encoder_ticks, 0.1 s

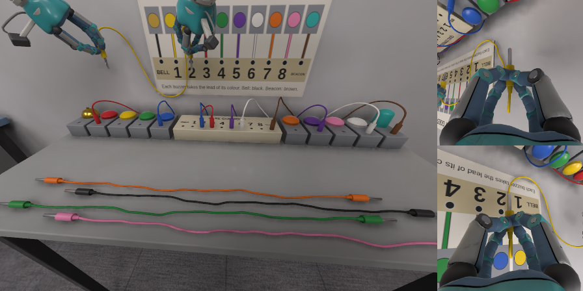R joints 94 17 -76 63 62 -55 5, 643 73 251, 62 31 -72, 16 85 50, 4, tips 0 -3 119, 6 0 120, 0 14 121, -14 0 121. L joints 91 67 -96 70 129 -39 -78, 663 331 250, 52 -42 -74, 5 89 -46, 6, tips 0 4 121, 6 0 120, 0 -15 121, -14 0 121. Torso joints 429. Base. Head 0 35. Camera 165 0 278, 82 0 -57, 0 -100 0
3115,2239,1184,2763,2753,1419,2100,4,0,-3,119,6,0,120,0,14,121,-14,0,121,3080,2805,955,2847,3521,1600,1156,6,0,4,121,6,0,120,0,-15,121,-14,0,121,429,0,0,2048,2049,2446

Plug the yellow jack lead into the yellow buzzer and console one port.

3068,2220,1162,2761,2692,1457,2142,0,0,9,111,-16,0,104,-1,-7,108,8,-1,107,3018,2792,969,2851,3518,1653,1134,0,0,-10,110,-16,0,105,1,9,105,7,-2,108,429,0,0,2048,2049,2445
